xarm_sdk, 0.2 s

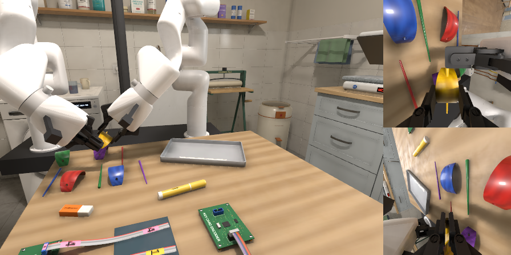R 423 -55 85, -1 71 -71, -1 -71 -71, 6. L 360 -19 90, 0 -71 -71, 0 -71 71, 39. Camera 1013 92 309, -93 21 -32, 22 98 0
right.set_servo_cartesian([423.2, -55.4, 84.8, -134.9, 0.7, -0.1])
right.set_gripper_position(54)
left.set_servo_cartesian([360.3, -19.4, 90.4, 134.8, 0.2, 0.1])
left.set_gripper_position(372)

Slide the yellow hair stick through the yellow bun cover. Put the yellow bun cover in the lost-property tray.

right.set_servo_cartesian([414.3, -55.5, 84.9, -134.9, 0.8, 0.0])
right.set_gripper_position(0)
left.set_servo_cartesian([360.6, -19.3, 90.6, 134.9, 0.2, 0.2])
left.set_gripper_position(279)
